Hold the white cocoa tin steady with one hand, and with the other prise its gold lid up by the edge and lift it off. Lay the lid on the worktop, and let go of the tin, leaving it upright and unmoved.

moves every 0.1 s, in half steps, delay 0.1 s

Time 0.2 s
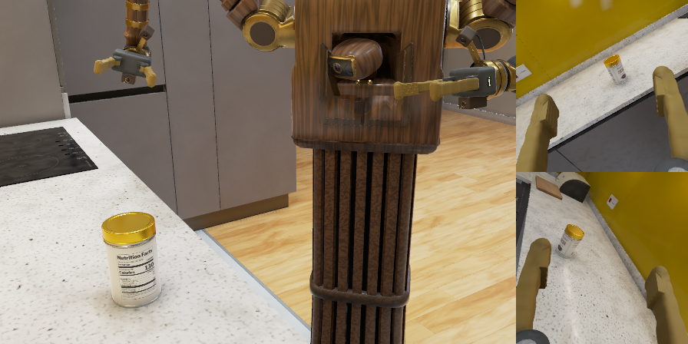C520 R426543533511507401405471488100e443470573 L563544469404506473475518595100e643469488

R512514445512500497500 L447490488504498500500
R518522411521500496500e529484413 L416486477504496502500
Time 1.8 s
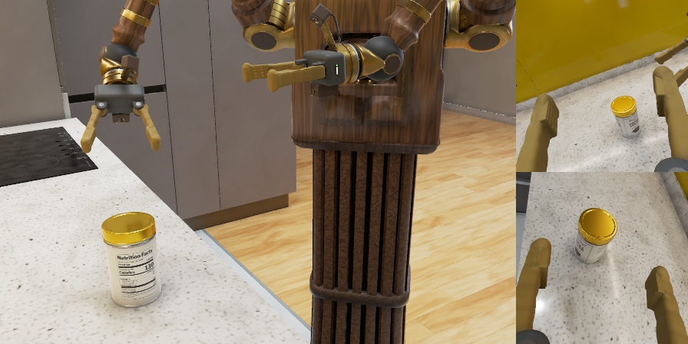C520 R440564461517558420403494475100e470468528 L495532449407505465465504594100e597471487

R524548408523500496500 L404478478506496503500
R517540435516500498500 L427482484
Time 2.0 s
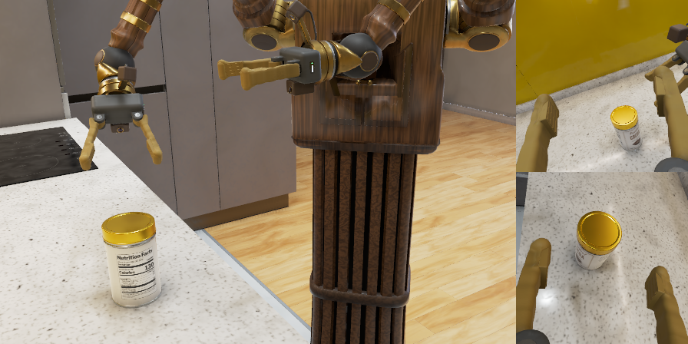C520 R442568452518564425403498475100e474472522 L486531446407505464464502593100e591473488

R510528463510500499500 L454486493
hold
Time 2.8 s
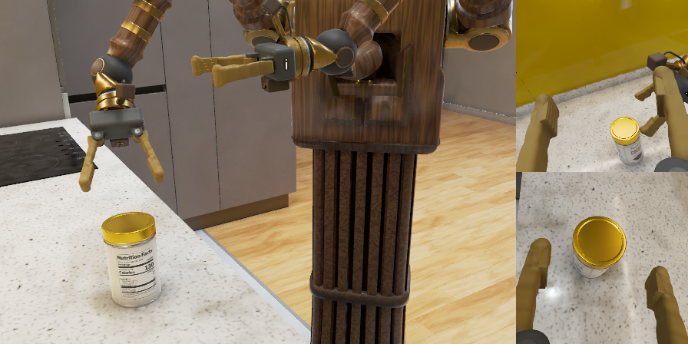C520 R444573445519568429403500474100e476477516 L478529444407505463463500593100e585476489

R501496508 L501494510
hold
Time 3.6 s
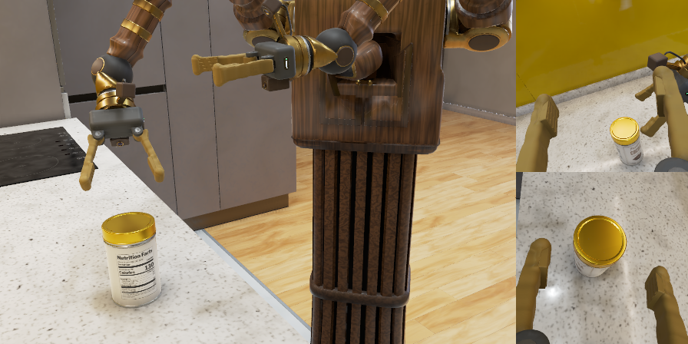C520 R444573445519568429403500474100e476477516 L478529444407505463463500593100e585475489

L501504506
Re504532482 L501508506e496540479
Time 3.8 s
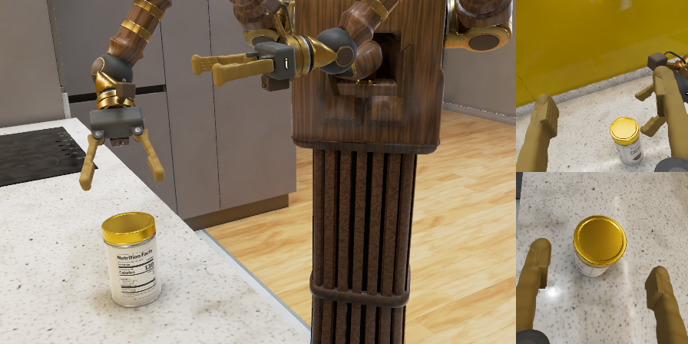C520 R444573445519568429403500474100e476477516 L478529444407505463463500593100e585475489

Re506534485 L499512506e496544481
Re507538487 L499516508e496550481
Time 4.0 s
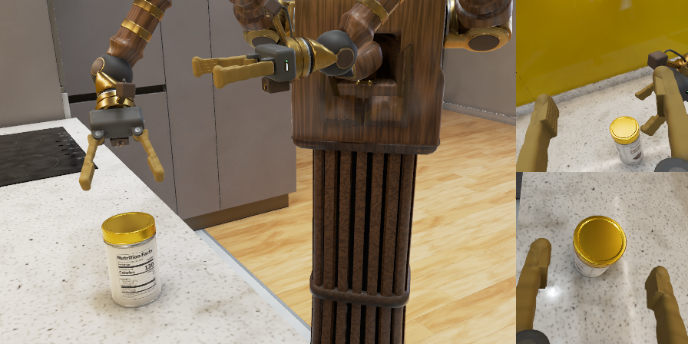C520 R444573445519568429403500474100e476477516 L478530444407505463463500593100e585476489

R502496504e507538489 L499520508e498554482
Re507538491 L501524508e498558480
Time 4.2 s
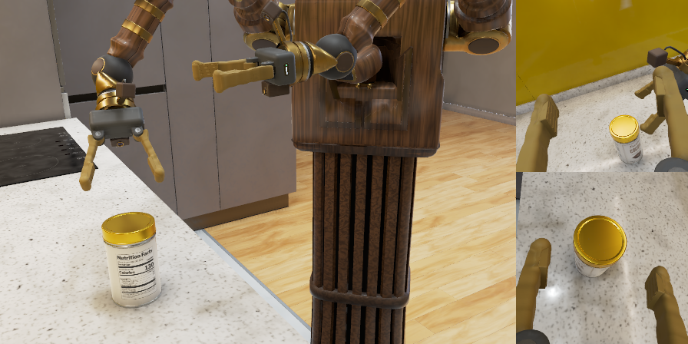C520 R444573445519568429403500474100e477478516 L478531444407505463463500593100e585477489

Re507540491 L501530506e498562480
Re509544493 L501534506e498566480
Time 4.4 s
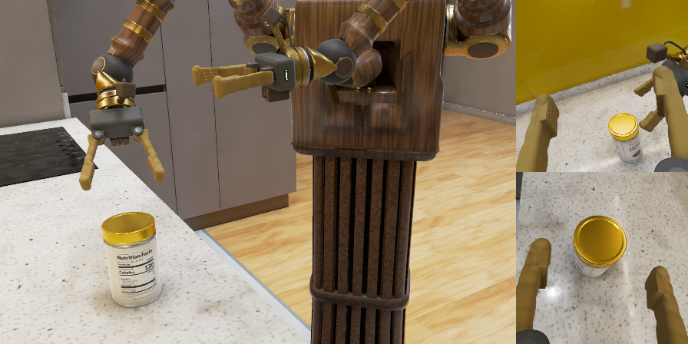C520 R444573445519568429403500474100e478479517 L478533445407505463463500593100e585480489

Re509546493 L501538506e498572480
Re511548493 L499542506e498576480
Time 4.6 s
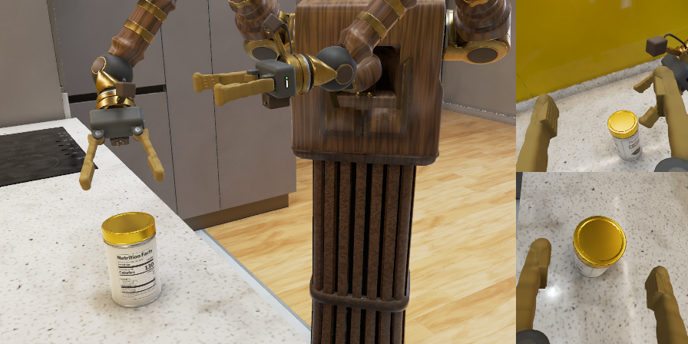C520 R444573445519568429403500474100e479480518 L478536444407505463463500593100e585482489

Re511550493 L499544506e498578480
Re513552493 L499546506e498580480
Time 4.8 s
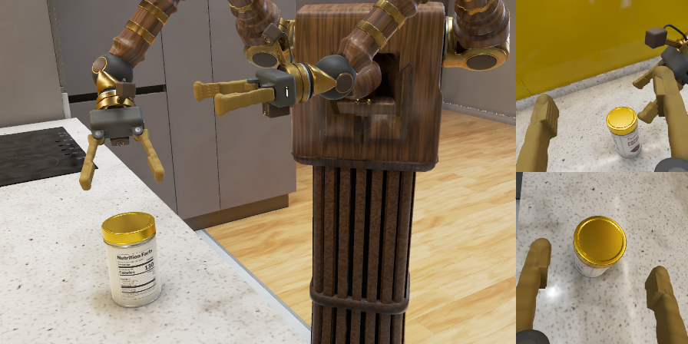C520 R444573445519568429403500474100e480481519 L478540445407505463463500593100e585486489

Re513554495 L501550506e498582480
Re513556495 L501552506e498584480
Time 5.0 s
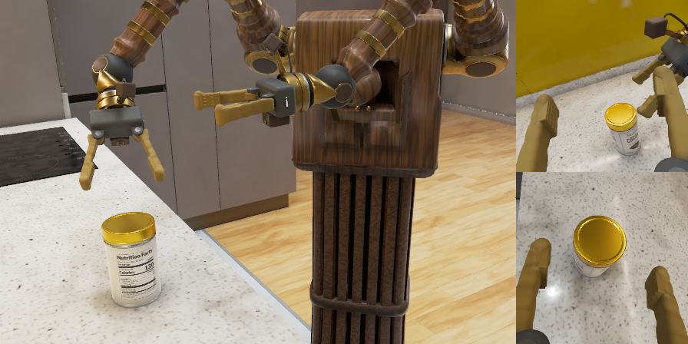C520 R444573445519568429403500474100e481483520 L478544444407505463463500593100e585490489

R502496504e513558495 L501556506e498586480
Re513560493 L501558506e498588480
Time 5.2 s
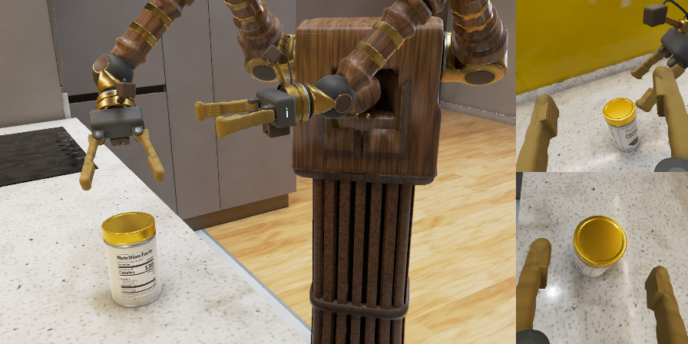C520 R444573445519568429403500474100e483485522 L478548445407505463463500593100e585494489

Re511562493 L501560506e496590479
Re511562493 L499560506e496590479
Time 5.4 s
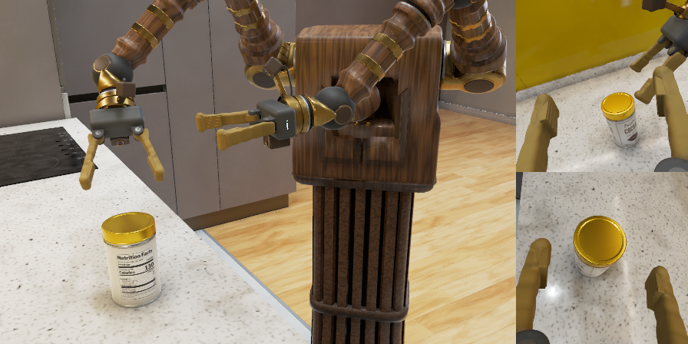C520 R444573445519568429403500474100e484488523 L478553445407505463463500593100e585499489

Re509564493 L499560506e496590479
Re509564491 L499562506e496590479
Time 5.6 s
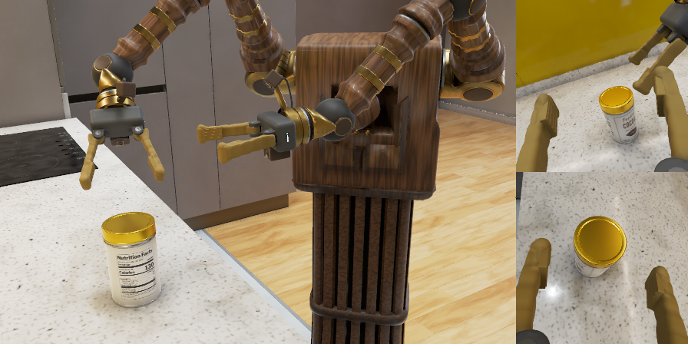C520 R444573445519568429403500474100e486491524 L478558445407505463463500593100e584504489

Re507564491 L501562506e496590479
Re505564490 L501560506e496588479
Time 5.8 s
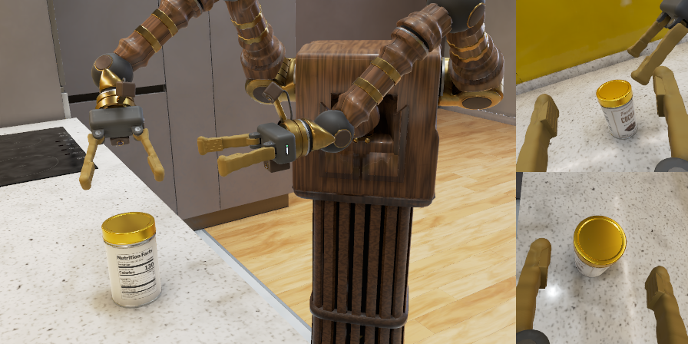C520 R444573446519568429403500474100e488494526 L478563445407505463463500593100e584509489

Re503566488 L502556504e498586480
Re503566488 L501556506e498586480
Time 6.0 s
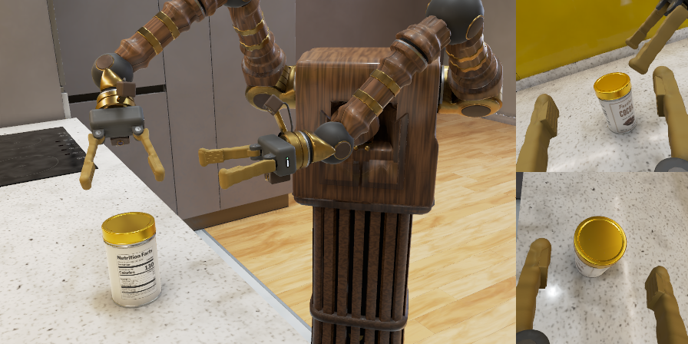C520 R444573445519568429403500474100e489497527 L478568445407505463463500593100e584513489

Re501568488 L502554504e498584482
Re501568488 L501554506e498584482
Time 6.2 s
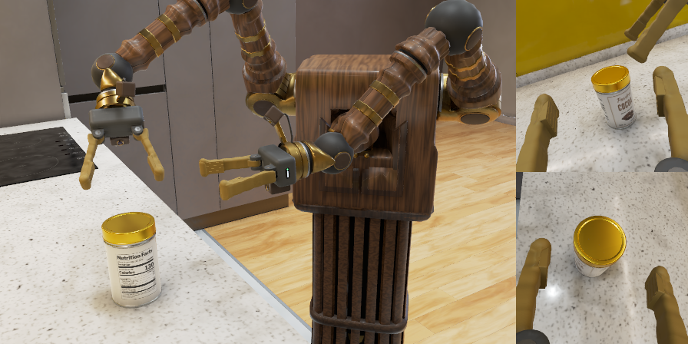C520 R444573446519568429403500474100e490500528 L478573445407505463463500593100e584518489

Re499568488 L499554506e498584482
R502500504e498568486 L499552506e498584482
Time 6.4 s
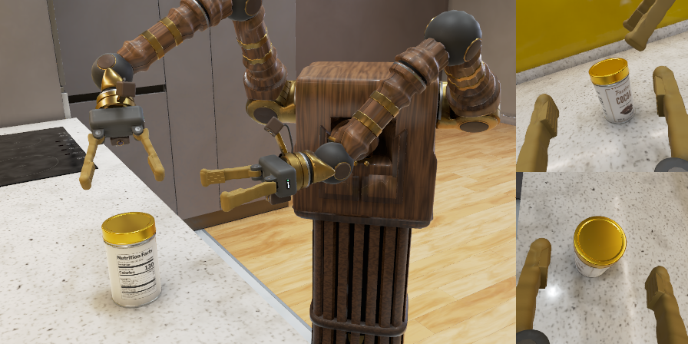C520 R444573445519568429403500474100e491504529 L478577445407505463463500593100e584523489

Re498568486 L500550504e498582482
Re496568485 L502548504e500578484
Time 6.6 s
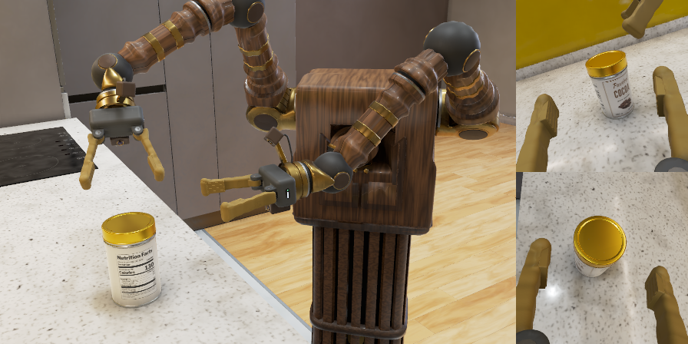C520 R444573446519568429403500475100e492507530 L478581445407505463463500593100e584527489

Re494570483 L502544504e500576486
Re492568483 L501540506e500574486
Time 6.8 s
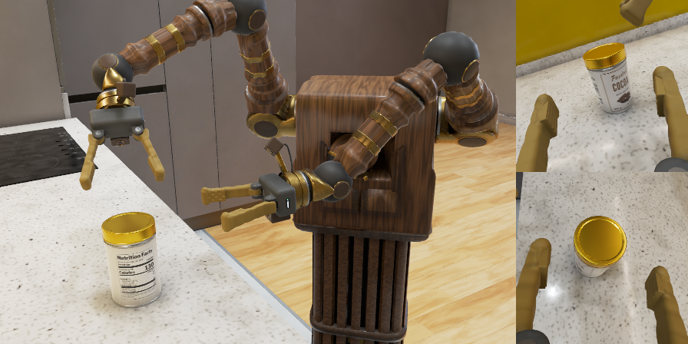C520 R444573445519568429403500474100e493511531 L478585444407505463463500593100e584531489

Re490562481 L501538506e500568484
Re488556481 L501534506e498564482
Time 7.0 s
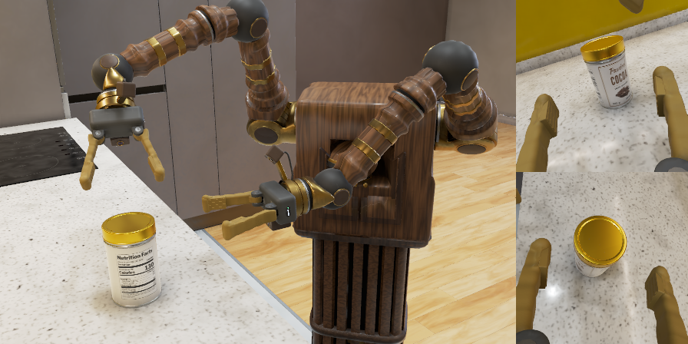C520 R444573446519568429403500474100e494514532 L478589445407505463463500593100e584535489

Re486550478 L501530506e498558482
Re486546478 L499526506e498554482
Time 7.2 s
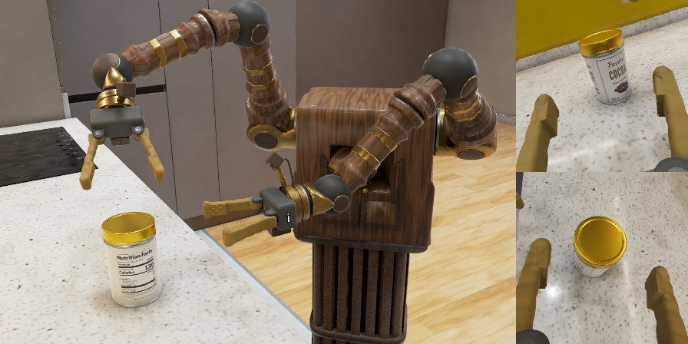C520 R444573445519568429403500474100e494517532 L478592445407505463463500593100e585538489

L500520504e498550482
L500516504e498544482
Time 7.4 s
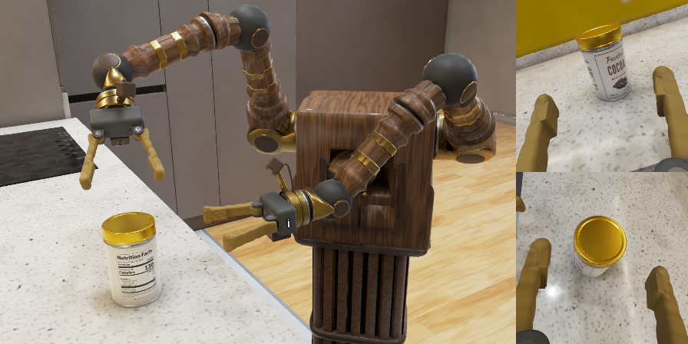C520 R444573446519568429403500474100e495519533 L478594445407505463463500593100e585541489

R502502504 L502512504e498540482
hold
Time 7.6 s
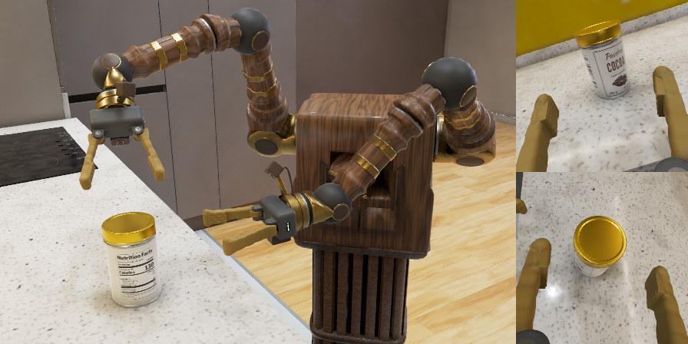C520 R444573446519568429403500474100e495521533 L478595445407505463463500593100e585542489

hold
hold
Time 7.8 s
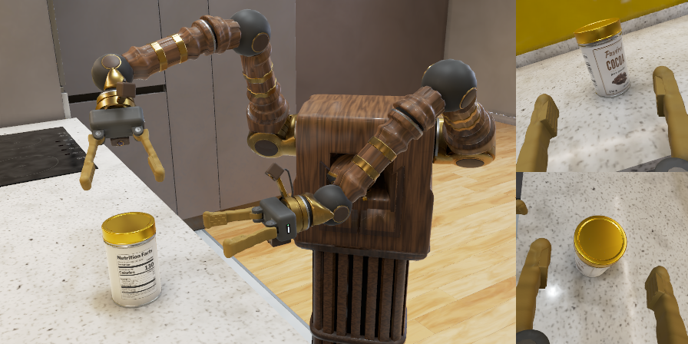C520 R444573446519568429403500474100e495522533 L478596445407505463463500593100e585543489

hold
Le507532473
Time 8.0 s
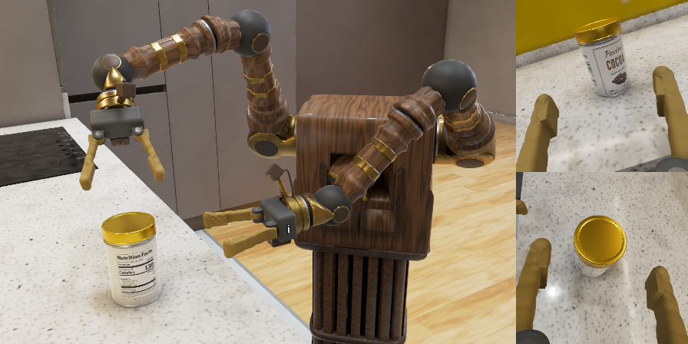C520 R444573446519568429403500474100e495522533 L478596445407505463463500593100e585543489

L499498506e525548450
Le546568430
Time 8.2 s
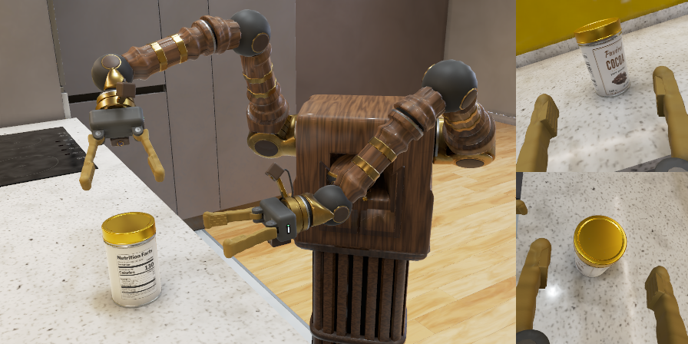C520 R444573446519568429403500474100e495522533 L478596445407505463463500593100e585544489

R502498502 Le553584421
Le554592423
